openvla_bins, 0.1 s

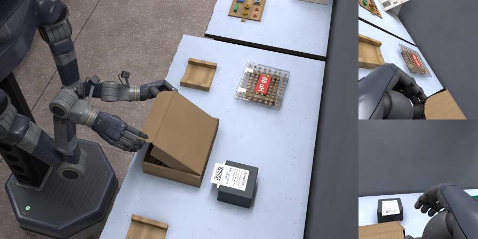R -125 44 1325, 68 32 66, 57 34 -75, 50, tips 15 14 124, 21 79 125, 4 79 125, -12 80 122, -28 82 109. L -9 -69 1547, 82 54 -20, -55 65 -53, 0, tips 15 -37 123, 21 -51 125, 4 -53 125, -13 -59 121, -28 -61 109. Base. Camera 1335, -1 -59 -81

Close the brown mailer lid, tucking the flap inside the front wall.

133 120 135 119 117 127 131 128 128 128 128 128 128 128 128 128 128 128 128 128 128 128 128 128 128 128 128 128 0 129 128 128 128 127 128 128 128 128 128 128 128 128 128 128 128 128 128
